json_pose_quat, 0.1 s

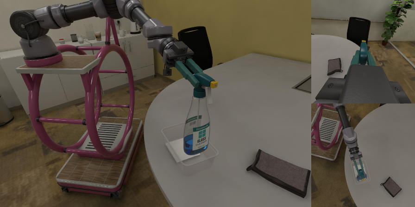R 620 703 328, 79 53 -30, 55 -83 0, 21. Camera 1045 664 515, -84 -16 -51, -16 99 -5
{"arm": {"position": [0.620, 0.703, 0.328], "rotation": [0.172, -0.773, -0.232, -0.565], "gripper": 0.021}}

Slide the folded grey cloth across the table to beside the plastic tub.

{"arm": {"position": [0.622, 0.702, 0.291], "rotation": [0.168, -0.776, -0.230, -0.563], "gripper": 0.000}}
